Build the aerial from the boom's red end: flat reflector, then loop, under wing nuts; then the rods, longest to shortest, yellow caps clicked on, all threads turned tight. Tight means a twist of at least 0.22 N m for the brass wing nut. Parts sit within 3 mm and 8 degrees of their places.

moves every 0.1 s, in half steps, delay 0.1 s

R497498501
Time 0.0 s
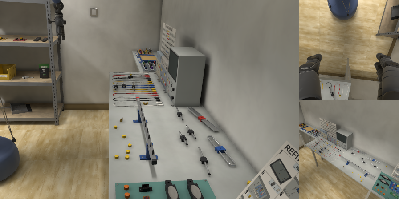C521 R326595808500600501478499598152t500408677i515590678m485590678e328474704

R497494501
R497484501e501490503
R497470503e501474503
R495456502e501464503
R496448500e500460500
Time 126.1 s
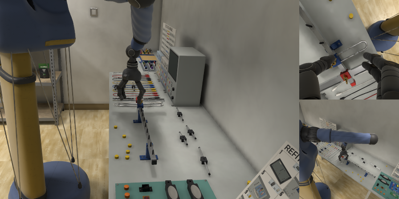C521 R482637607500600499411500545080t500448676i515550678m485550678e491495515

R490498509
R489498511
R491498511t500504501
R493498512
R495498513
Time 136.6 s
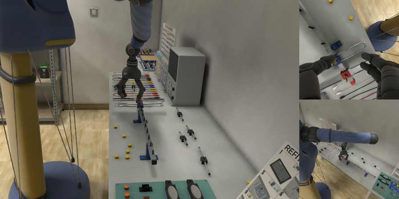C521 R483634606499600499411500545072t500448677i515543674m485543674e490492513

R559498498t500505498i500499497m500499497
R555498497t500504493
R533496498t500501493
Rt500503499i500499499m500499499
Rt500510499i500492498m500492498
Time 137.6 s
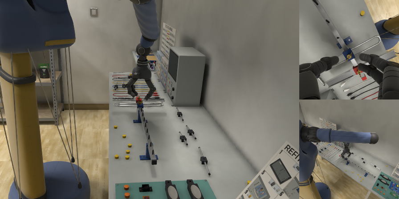C521 R496633605500600500411500545050t500461667i515534664m485534664e489491513

R497488501500460500500t500506496i500493499m500493499
R496490500500438500500t500504498m500494499
R496490500501422498500t500503500
R497492501503414499500t500504501i500500499m500500499
R497498501502410501500t500505499i500499499m500499499
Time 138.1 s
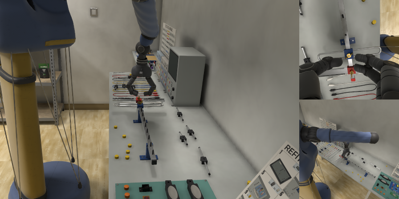C521 R496630605501600500400501500028t500472658i515523660m485523660e489489512

R497508501500410500500t500502500i500499500m500499500
R497518501500408500500t500501499i500498500m500498500
R497522501500408500500t500503499i500496499m500496499
R496520500502410501500t500501500i500500501m500500501
R496520498502410501500t500500501i500501501m500501501
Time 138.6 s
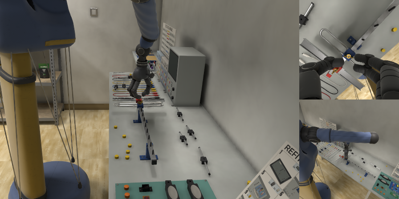C521 R496634606500600501436501423022t500476658i515521659m485521659e489491513

R496520498500408500500
R497516501500408500500i500501500m500501500
R497512503502410501500
R497510501502414501500
R496510498501424498500
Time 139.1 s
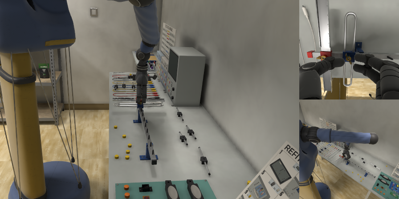C521 R496640606499600501518501402023t500477659i515522660m485522660e491494514

R496510500501444498500
R497508501500464500500
R498508499500482500500
R498508499
R497504501
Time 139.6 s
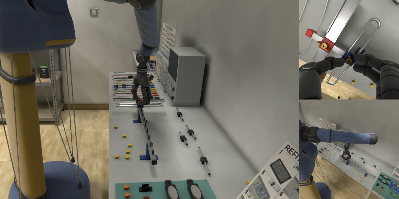C521 R496643605499600501561501420023t500477659i515522660m485522660e491496515

hold
hold
R497496501500502500500t500504500i500496500m500496500
R497496501500504500500t500505500i500495500m500495500
R497496501500506500500t500505500i500495500m500495500
